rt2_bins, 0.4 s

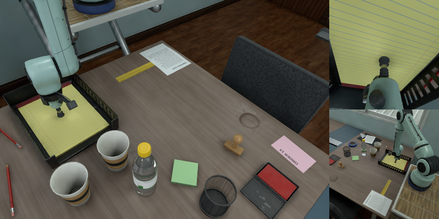R 538 -394 13, 0 0 -100, 53 -85 0, 0. Camera 1178 -492 673, -48 46 -74, 65 76 5

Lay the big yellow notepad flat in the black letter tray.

0 129 128 125 128 128 128 0
